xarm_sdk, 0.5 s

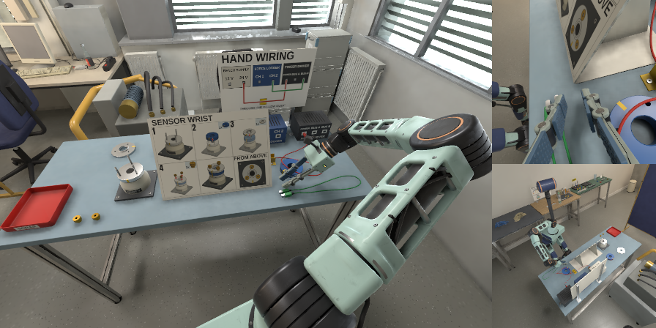R 433 -259 39, 18 67 -72, 97 -25 0, 28. Base. Camera -6 103 666, 65 -29 -70, -40 -92 0
arm.set_servo_cartesian([433.4, -258.8, 38.7, 179.6, -43.8, 75.9])
arm.set_gripper_position(170)
base.move(0.0, 0.0, 0.0)

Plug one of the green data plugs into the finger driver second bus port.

arm.set_servo_cartesian([441.1, -260.1, 36.0, 178.8, -43.8, 76.3])
base.move(0.0, -0.1, 0.0)
